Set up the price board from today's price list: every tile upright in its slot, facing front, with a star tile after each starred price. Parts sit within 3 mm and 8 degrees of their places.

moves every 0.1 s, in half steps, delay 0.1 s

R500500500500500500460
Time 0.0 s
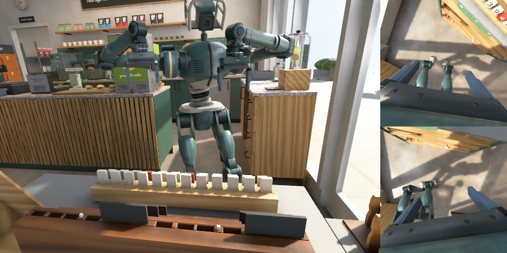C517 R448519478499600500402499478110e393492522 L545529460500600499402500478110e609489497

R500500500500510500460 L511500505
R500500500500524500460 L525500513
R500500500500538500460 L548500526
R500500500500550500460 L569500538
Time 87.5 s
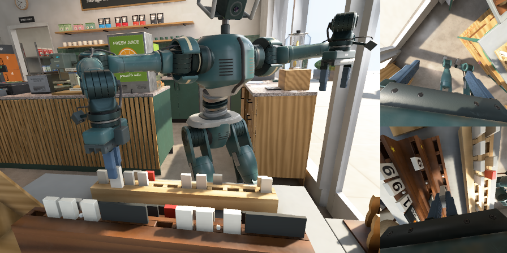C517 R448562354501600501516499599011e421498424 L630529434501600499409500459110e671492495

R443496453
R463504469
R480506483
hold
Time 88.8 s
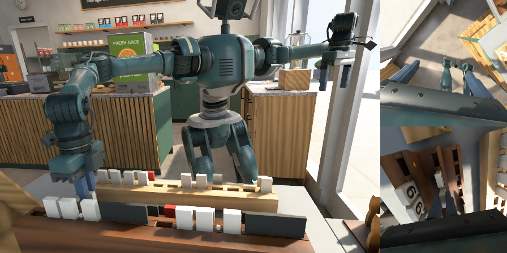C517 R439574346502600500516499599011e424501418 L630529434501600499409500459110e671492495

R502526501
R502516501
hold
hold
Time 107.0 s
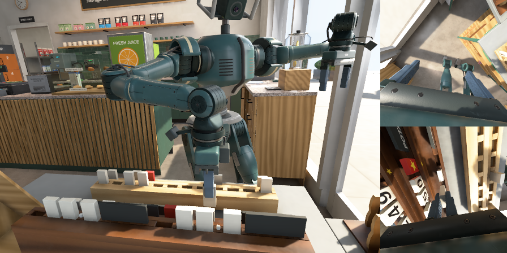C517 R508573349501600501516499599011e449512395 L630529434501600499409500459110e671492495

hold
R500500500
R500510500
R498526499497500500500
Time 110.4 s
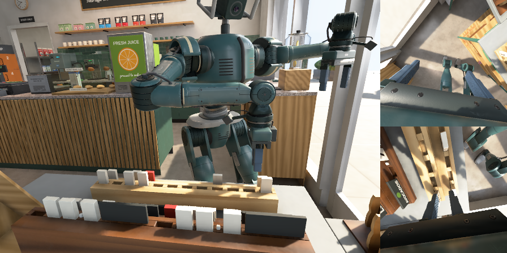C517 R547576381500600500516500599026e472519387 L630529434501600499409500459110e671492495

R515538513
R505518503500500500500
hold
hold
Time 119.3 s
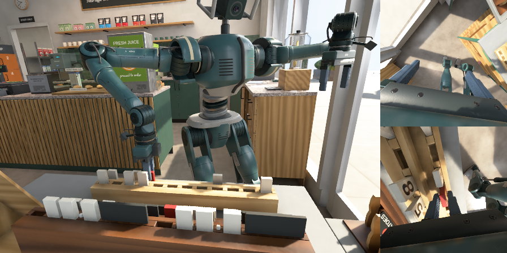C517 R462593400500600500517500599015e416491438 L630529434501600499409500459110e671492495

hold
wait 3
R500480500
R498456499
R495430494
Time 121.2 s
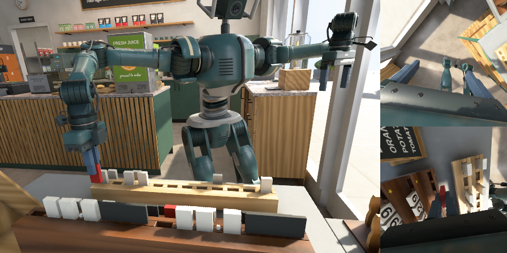C517 R428570369501600501516499599011e416492438 L630529434501600499409500459110e671492495

R467524470
R485514487
hold
hold
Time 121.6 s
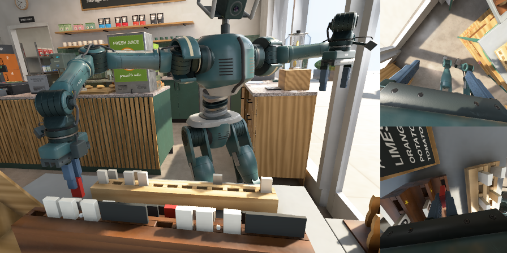C517 R422574363501600500516499599011e417494434 L630529434501600499409500459110e671492495

hold
hold
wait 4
R497518500
R497538500
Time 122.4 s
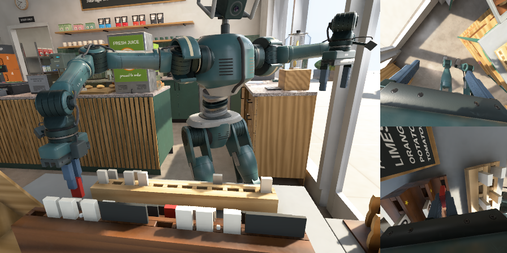C517 R422574363501600500516500599011e417494434 L630529434501600499409500459110e671492495

R498552499
R501554498498500499500
R498544499
R500534500
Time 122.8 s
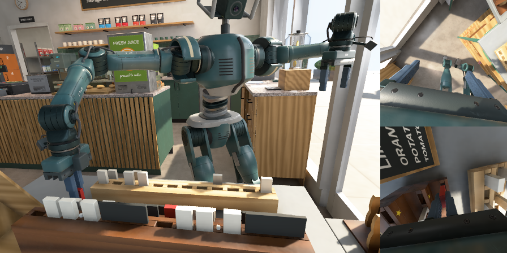C517 R422583363501600500517500599011e418495431 L630529434501600499409500459110e671492495

R500526500
R500522500
R500514500
hold
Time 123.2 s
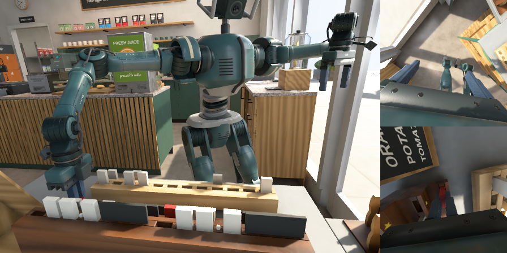C517 R422590363501600500517500599011e419497429 L630529434501600499409500459110e671492495

hold
R500500500500500500515
hold
hold
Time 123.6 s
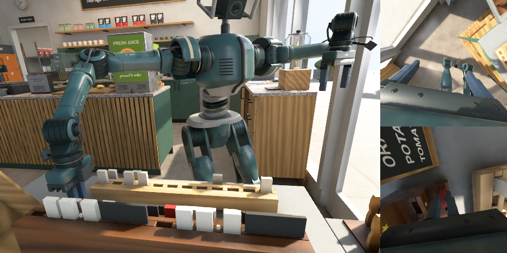C517 R422590363501600500517500599019e419497429 L630529434501600499409500459110e671492495

hold
R500490500
R500470500
R501448513
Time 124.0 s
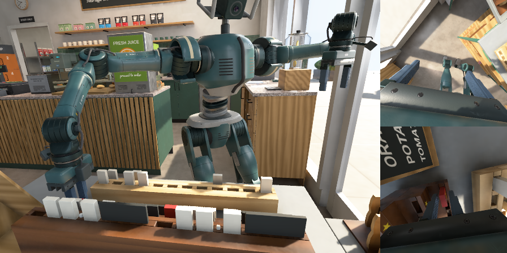C517 R422589363501600500517500599026e419497429 L630529434501600499409500459110e671492495

R505434535e482472553
R509438560502500501500e481466570
R513456582e483464581
R515476591e489458578
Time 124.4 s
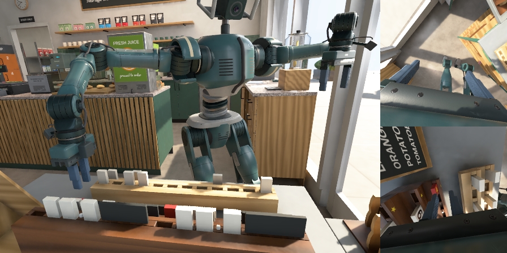C517 R423576372501600500517500599026e415491439 L630529434501600499409500459110e671492495

R515488594e496458573
R513500580e499466560
R508512555
R504516529
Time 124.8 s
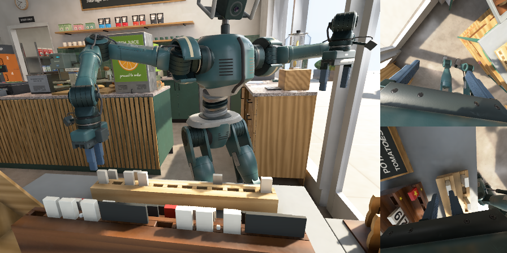C517 R425574390500600500517500599026e414483454 L630529434501600499409500459110e671492495

hold
R500502503
hold
hold
R500512500
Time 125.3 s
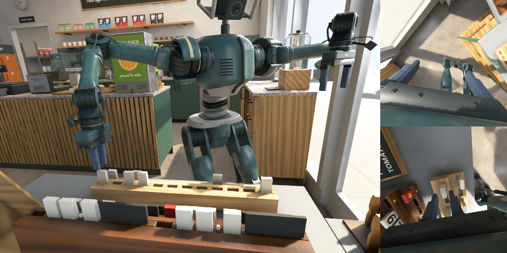C517 R426576393501600500517500599026e414482456 L630529434501600499409500459110e671492495

R500524500
R500532500
R501534498
R502530501
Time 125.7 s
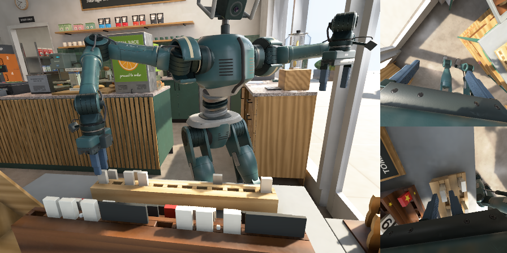C517 R426581393501600500517499599026e414483454 L630529434501600499409500459110e671492495

R500522500500498500474
R500514500
hold
hold
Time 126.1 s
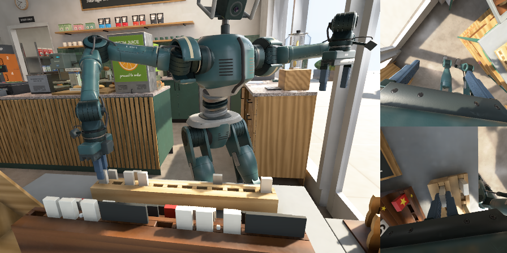C517 R426586393501600500516499599012e414484451 L630529434501600499409500459110e671492495

R500480500
R499460494
R505448469
R512446440e499516480
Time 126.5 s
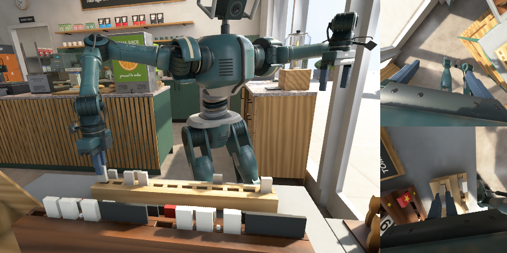C517 R426579390501600500516500599011e414483453 L630529434501600499409500459110e671492495

R516458418e500530454
R518474408500502500500e503536439
R518488405
R516496411
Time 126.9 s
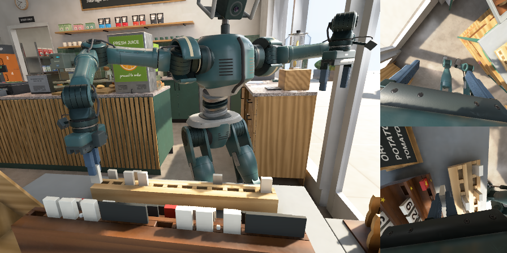C517 R430572372501600501517499599011e415490441 L630529434501600499409500459110e671492495

R512506433
R510514458
R504512481
hold
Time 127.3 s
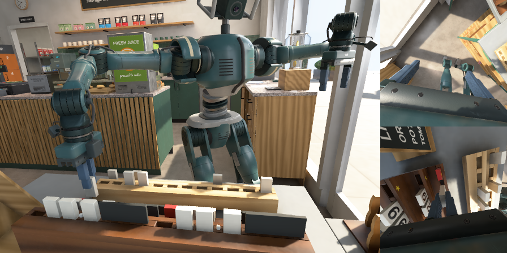C517 R432574362501600501517499599011e417495432 L630529434501600499409500459110e671492495

hold
hold
R500518500498500499500
R498538499
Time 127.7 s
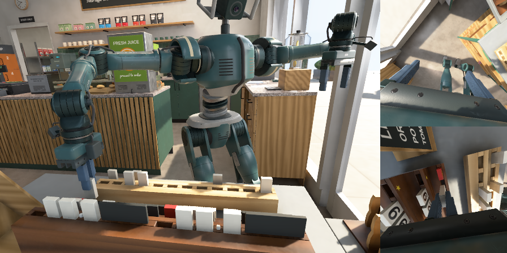C517 R432574361501600500517500599011e417495432 L630529434501600499409500459110e671492495

R498552499
R500554500
R499546502
R500534500
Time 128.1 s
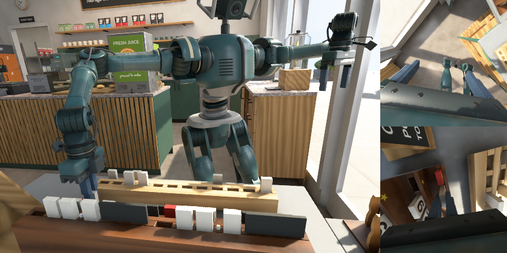C517 R432585361501600500517500599011e419497429 L630529434501600499409500459110e671492495

R500526500
R502522501500498500500
R500514500
hold
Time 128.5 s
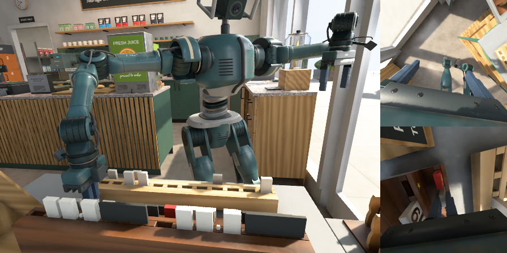C517 R432590361501600500516500599011e420498427 L630529434501600499409500459110e671492495

hold
hold
R500500500500500500515
hold
hold
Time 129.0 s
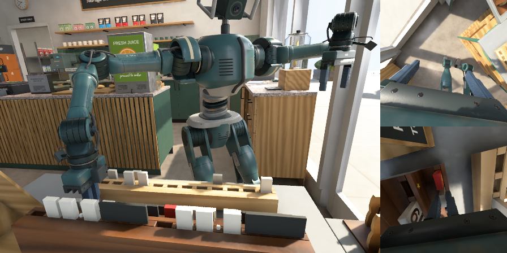C517 R432590361501600500516500599018e420499426 L630529434501600499409500459110e671492495

hold
R499488502
R499466502
R499444516
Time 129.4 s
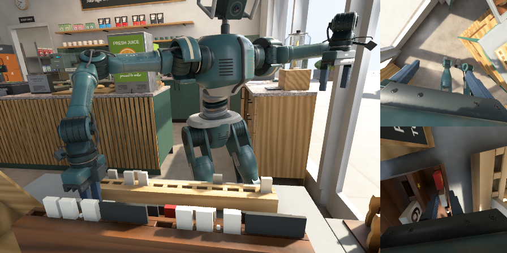C517 R432589362501600500516500599026e419498427 L630529434501600499409500459110e671492495

R499432540
R495442570e477460574
R494468593
R492494606502500501500
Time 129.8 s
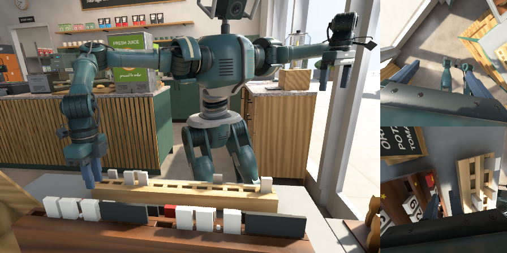C517 R431576372501600499516501599026e416491437 L630529434501600499409500459110e671492495

R492508609
R493518607
R493522605e504464564
R494526586e505478549
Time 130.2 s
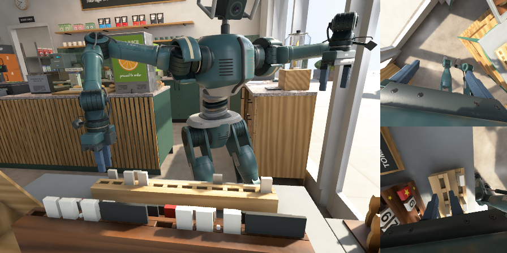C517 R429579395500600500516500599026e414481454 L630529434501600499409500459110e671492495

R495528560
R497522532
hold
R500502503
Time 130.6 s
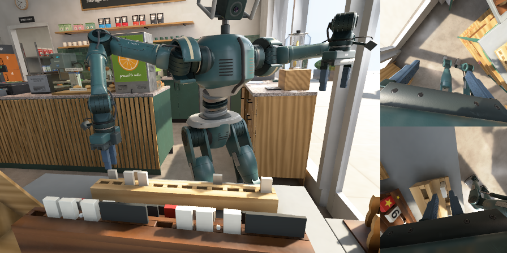C517 R428584406500600500516500599026e415478461 L630529434501600499409500459110e671492495

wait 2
R498512499502502501500
R498524499
R498532499
R500536500501500498500
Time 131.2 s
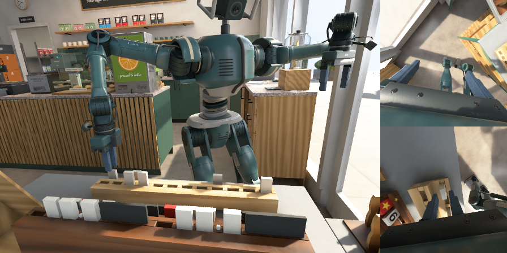C517 R428586406500600501517499599026e415479459 L630529434501600499409500459110e671492495

R500532500
R500524500500500500474
R500512500
hold
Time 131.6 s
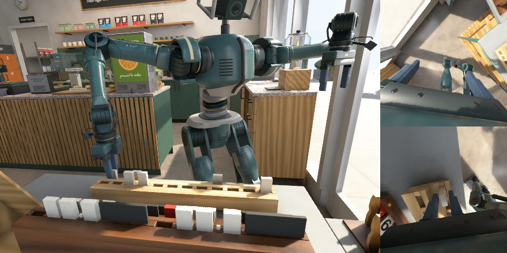C517 R428593406501600501517499599020e414482455 L630529434501600499409500459110e671492495

R500502500
hold
hold
R501478498
R500452493e502486528
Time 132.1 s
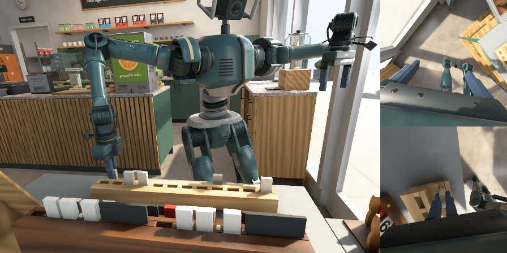C517 R428593406500600501517499599011e414482454 L630529434501600499409500459110e671492495

R507432469e501492523
R518430439e500502497
R523442414e497522466
R528460400
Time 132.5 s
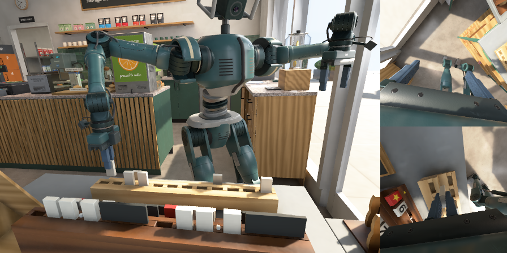C517 R431578395500600501517499599011e414481455 L630529434501600499409500459110e671492495

R530472394498500499500
R528480393
R527486395
R528492400
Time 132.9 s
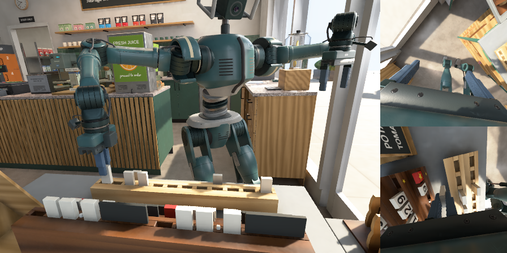C517 R437573375501600501517499599011e415488443 L630529434501600499409500459110e671492495

R523502421
R515510447
R504508476
R500504493
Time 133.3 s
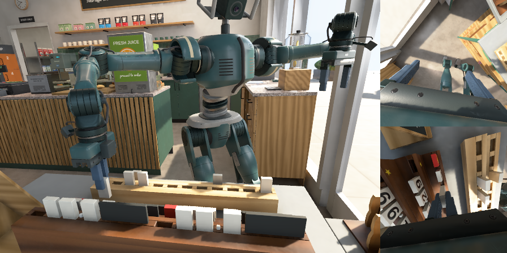C517 R441574360501600501517499599011e419496429 L630529434501600499409500459110e671492495

hold
hold
R500518500
R497536500
R497552500
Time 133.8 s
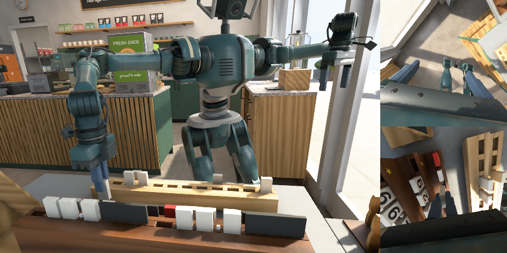C517 R441575360501600500517500599011e419496428 L630529434501600499409500459110e671492495

R498554499497498500500
R500546500
R499534502
R500526500
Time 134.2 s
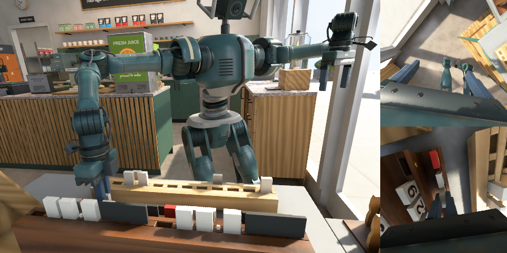C517 R441586360501600499516500599011e420499426 L630529434501600499409500459110e671492495

R500522500
R500514500
hold
hold
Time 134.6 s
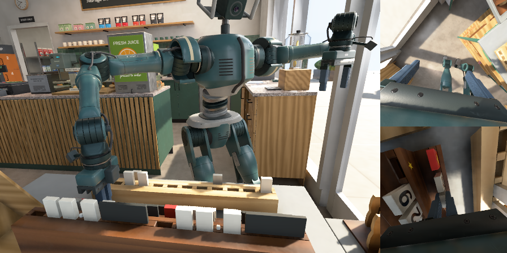C517 R441590360501600499516501599011e421500424 L630529434501600499409500459110e671492495

hold
R500500500501500498515
hold
hold
hold
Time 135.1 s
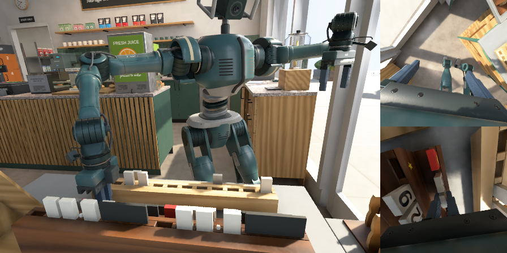C517 R441590360501600500516500599020e421500424 L630529434501600499409500459110e671492495

hold
hold
R500486500
R500464503
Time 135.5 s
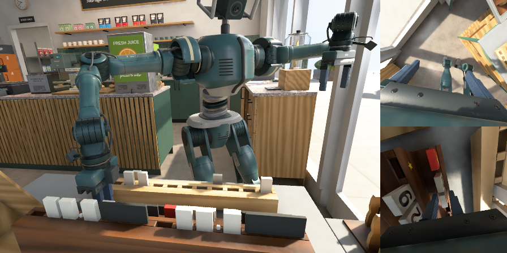C517 R441590360501600500516500599026e421500424 L630529434501600499409500459110e671492495

R503440517
R509426543502502501500
R517430570e476460566
R524454592e477458579
